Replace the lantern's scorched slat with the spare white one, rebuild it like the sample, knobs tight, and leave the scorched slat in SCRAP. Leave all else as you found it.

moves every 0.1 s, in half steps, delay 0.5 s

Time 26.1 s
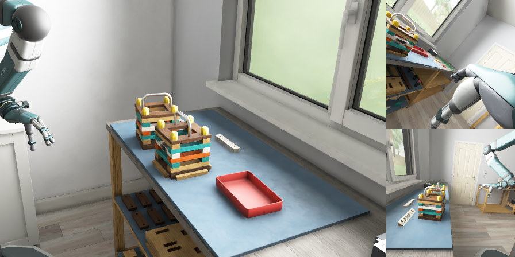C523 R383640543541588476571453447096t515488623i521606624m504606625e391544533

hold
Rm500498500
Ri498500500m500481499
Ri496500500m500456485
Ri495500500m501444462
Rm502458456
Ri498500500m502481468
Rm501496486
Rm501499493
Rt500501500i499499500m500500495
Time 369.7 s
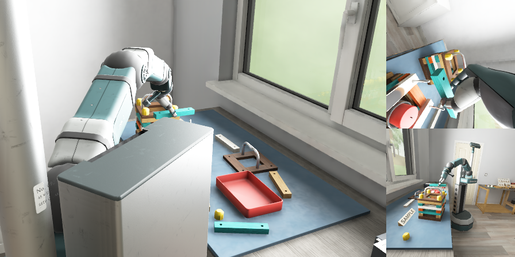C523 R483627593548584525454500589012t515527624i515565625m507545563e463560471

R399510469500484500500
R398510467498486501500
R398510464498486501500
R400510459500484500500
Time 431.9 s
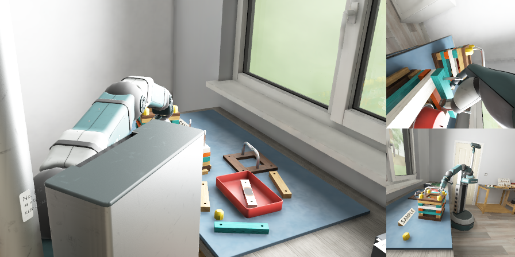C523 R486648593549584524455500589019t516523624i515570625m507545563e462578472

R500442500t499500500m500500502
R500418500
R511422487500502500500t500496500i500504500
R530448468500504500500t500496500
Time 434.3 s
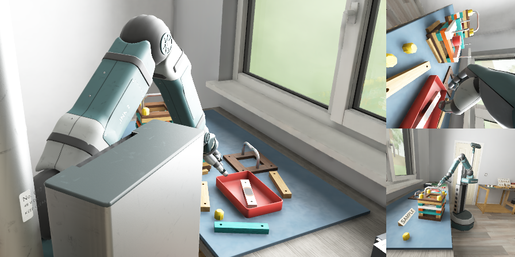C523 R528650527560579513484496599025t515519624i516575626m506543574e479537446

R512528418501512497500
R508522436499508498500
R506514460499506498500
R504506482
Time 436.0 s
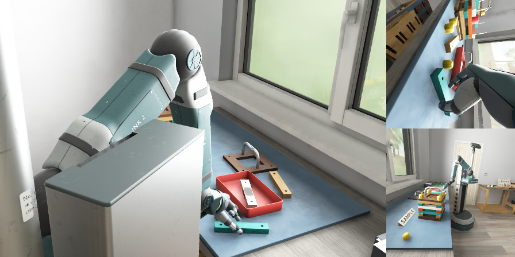C523 R537671487564577503502495600025t515519624i516575626m506543574e494544442

Rt500504500i500494500
Rt500504500
Rt500504500i500494500
Rt499500500i500498500
Rt500505499i500493498m500500499
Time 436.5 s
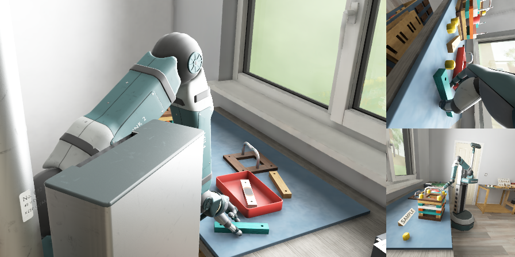C523 R537672487564577503502495600020t515523624i516571626m506543574e494545443

Rt501512497i501488496m500500497
Rt502516496i502485495
Rm500500497
Rt501517496i502485496m500500497
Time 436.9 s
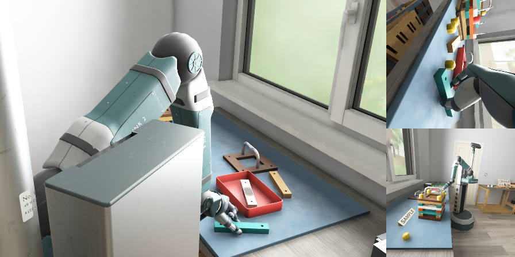C523 R537672487564577503502495600014t515526625i516567626m506543574e494544443

Rm500500497
Rm500500497
hold
Ri503484495m500500497
hold
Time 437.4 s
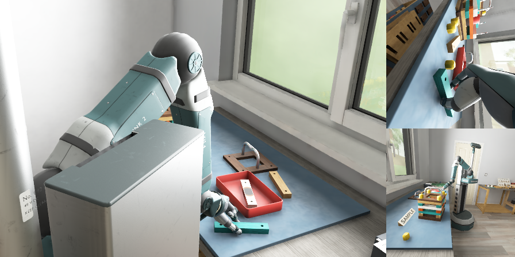C523 R537672487564577503502495600012t515527624i516564625m506543571e494544443

Rm500500497
hold
R500498500m500501498
R500480500
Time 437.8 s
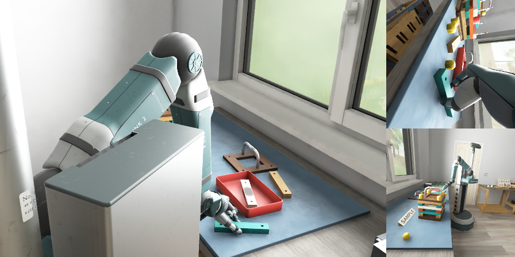C523 R537672487564577503502495600012t515527624i515565626m506543568e494544443

R498460505500498500500
R494448531499494498500
R492448559499490498500
R486450578499486498500
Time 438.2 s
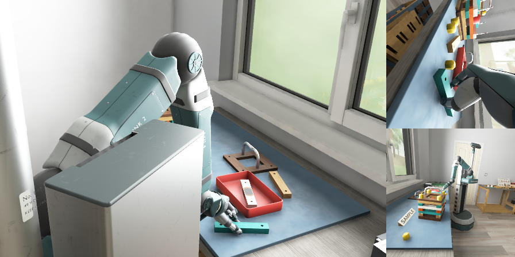C523 R537672487564577503502495600012t515527624i516565626m506544565e494544443

R481454586501486497500
R476456589502486499500
R472456591502486499500
R469456590501484497500
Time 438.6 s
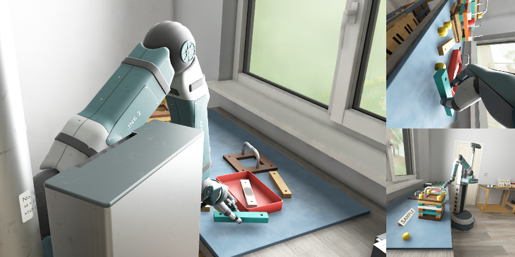C523 R536664491565576505499495600012t515527624i516565626m506545564e490539440

R463458586501484497500
R460458586502484499500
R458458585502486499500
R455458584502486499500
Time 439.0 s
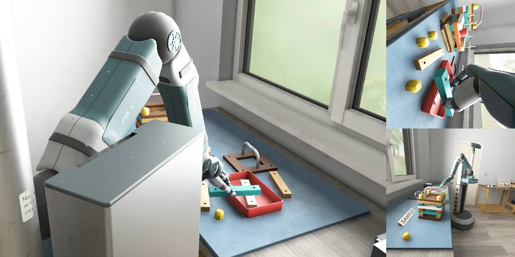C523 R532654510565575512488495599012t515527624i516565626m506545564e483535441

R454460582501486497500
R450460580501486497500
R446460580502486499500
R442460577502486499500
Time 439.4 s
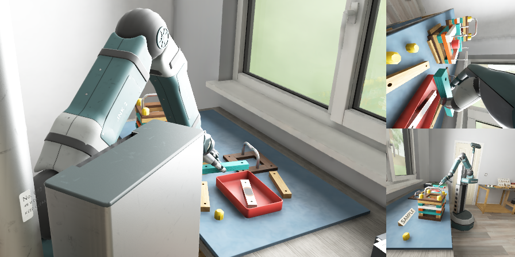C523 R525644529564574519477495597012t515527624i516565626m506545564e477534444

R441462576501486497500
R442464573501486497500
R444470565502488499500
R461496542
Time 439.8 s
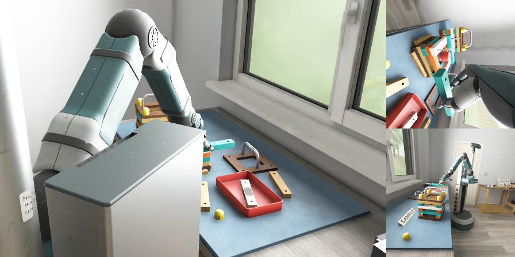C523 R515636547563573526467495594012t515527624i516565626m506545564e472535447

R481522520500496500500t503516495m500501499
R492522507
hold
hold
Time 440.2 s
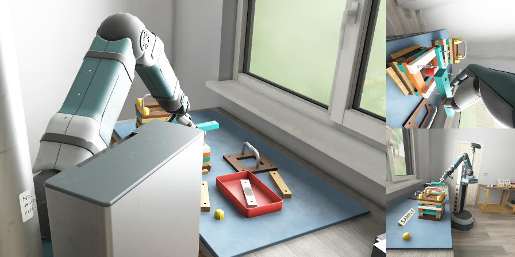C523 R503628563561572533457495590012t515527624i516565626m506545564e467537451

R499500498
R500502500t500515496
R499510498500498496500
R499518498499494494500
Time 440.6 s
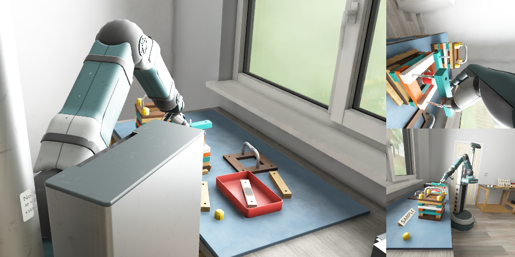C523 R499630567560572534455495589013t516528624i516565626m506545563e465541454

R500520500499496494500
R500518500
hold
hold
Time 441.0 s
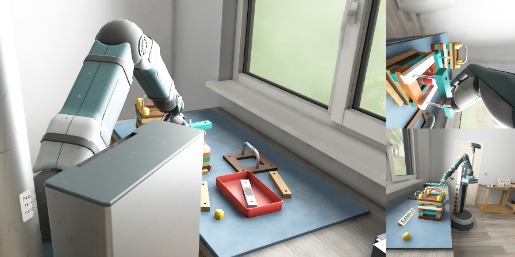C523 R499631567560572535455495589013t516527624i516565626m506545563e465541454

R500500500
hold
R500500500499502503500
R501502502496506509500
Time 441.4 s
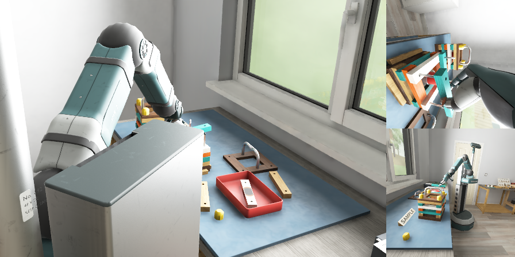C523 R499635567562570536452497588013t516527624i516565626m506545563e466543456

R504504503492508514500
R503506501494506510500
R500506500
R500506500
R503504501
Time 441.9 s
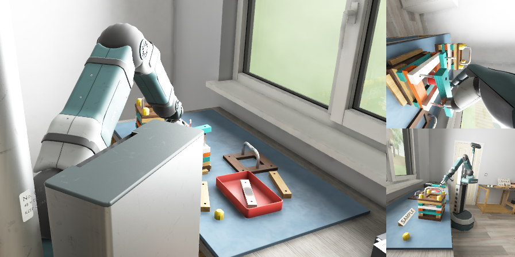C523 R499635567561572535453497588013t516527624i516565626m506545563e466543456

R501502502
hold
R498502501
R497502499
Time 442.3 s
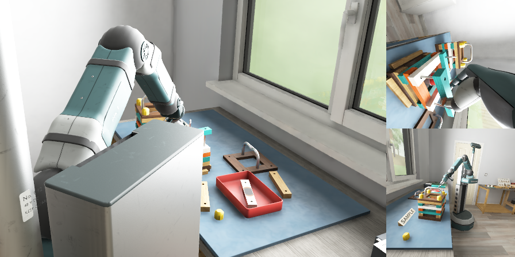C523 R499637567558576530457497590013t515527624i516565626m506545563e466544457

R496504497
R499502498
R503502496
R504502498500502500500
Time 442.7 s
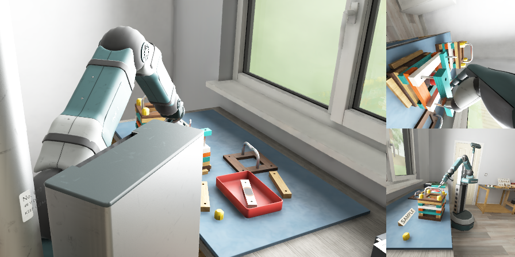C523 R499637567558576530457497590013t515527624i516565626m506545563e466544457

hold
R503502501
R501504502
R500508500500500500500
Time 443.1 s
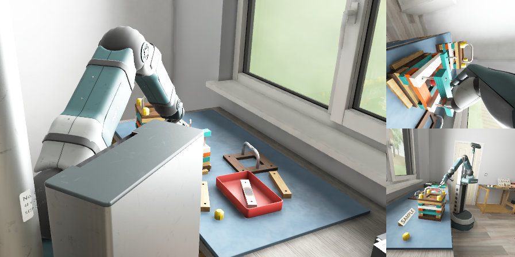C523 R499638567558576530457497590013t515527624i516565626m506545563e466544457

R499510498
R500510500
R500510500
R500510500
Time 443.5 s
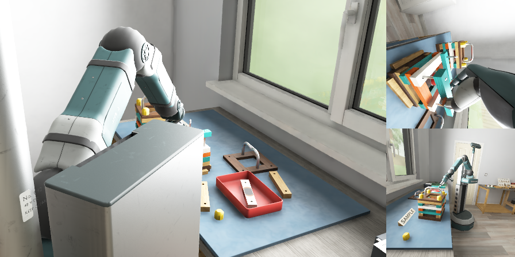C523 R499638567558576530457497590013t515527624i516565626m506545563e466545457

R500510500
R500510500
R500510500
R500510500t503516495i502485495
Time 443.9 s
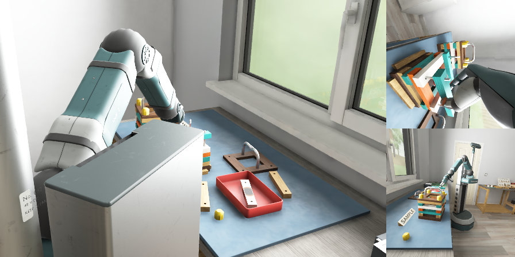C523 R499640567558576530457497590013t515527624i516565626m506545563e466546458

R500510500
R500510500
R500508500
R500508500
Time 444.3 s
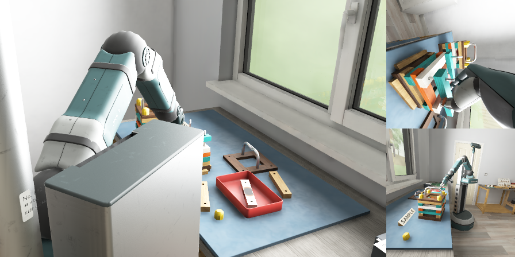C523 R499643567558576530457497590013t515527624i516565626m506545563e467547459

R500510500
R500512500
R500510500
R501510497
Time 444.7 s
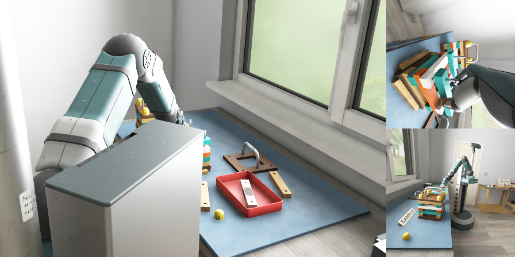C523 R499645567558576530457497590013t516527624i516564625m506545563e467548460

hold
hold
R500500500
hold
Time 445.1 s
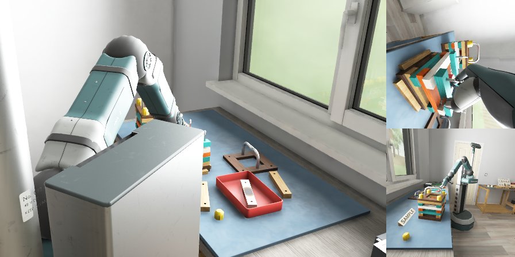C523 R499647567558576530457497590013t516527624i516564625m506545563e467550460

Rt501512497i501489497
Rt500504499i500496499
Rt500499500i500501500
Rt500497500i500503500
Rt500496500i500504500
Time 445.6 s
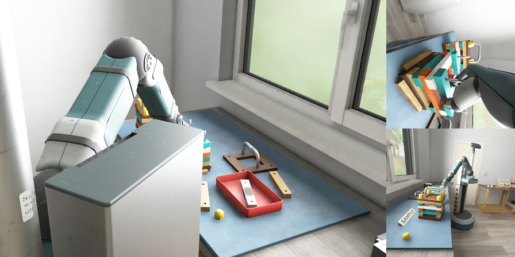C523 R499648567558576530457497590013t516527624i516564625m506545563e467550461

hold
Rt500499500i500503500m500499502
Rm500498506
Rm500498507
Rm500499507
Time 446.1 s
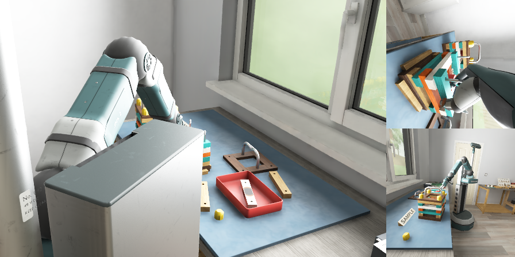C523 R499648567558576530457497590017t515524624i516567625m506545563e467550461

R500496500m500500506
R500480500m500500502
R500458500m500500502
R500432500
